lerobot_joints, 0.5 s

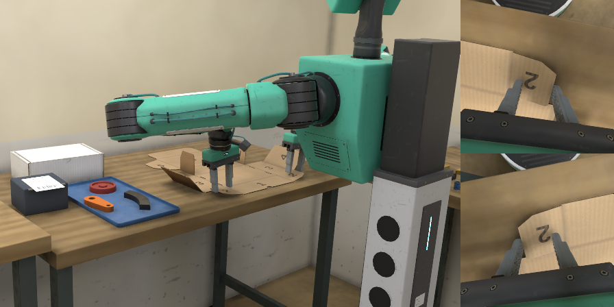R joints 100 45 -122 131 79 -61 87, 406 -160 27, 1 11 -99, 0 99 11, 46. L joints 78 51 -96 131 -105 77 -98, 406 168 27, 0 -11 -99, 0 99 -11, 46. Torso joints 581. Base. Camera -840 1307 571, 71 -66 -25, -67 -74 5
{"right_j1.pos": 100.2, "right_j2.pos": 45.2, "right_j3.pos": -121.6, "right_j4.pos": 131.4, "right_j5.pos": 78.7, "right_j6.pos": -60.5, "right_j7.pos": 86.7, "right_grip.pos": 42, "left_j1.pos": 78.0, "left_j2.pos": 51.3, "left_j3.pos": -96.3, "left_j4.pos": 131.5, "left_j5.pos": -105.3, "left_j6.pos": 77.3, "left_j7.pos": -98.4, "left_grip.pos": 42, "t1.pos": 581.1, "forward.pos": 0.0, "left.pos": 0.0, "turn_left.pos": 0.0}

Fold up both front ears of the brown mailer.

{"right_j1.pos": 100.9, "right_j2.pos": 48.8, "right_j3.pos": -121.2, "right_j4.pos": 132.3, "right_j5.pos": 80.0, "right_j6.pos": -57.2, "right_j7.pos": 83.3, "right_grip.pos": 40, "left_j1.pos": 77.5, "left_j2.pos": 54.6, "left_j3.pos": -94.3, "left_j4.pos": 132.3, "left_j5.pos": -103.3, "left_j6.pos": 73.8, "left_j7.pos": -101.2, "left_grip.pos": 40, "t1.pos": 580.9, "forward.pos": -0.2, "left.pos": 0.0, "turn_left.pos": 0.0}
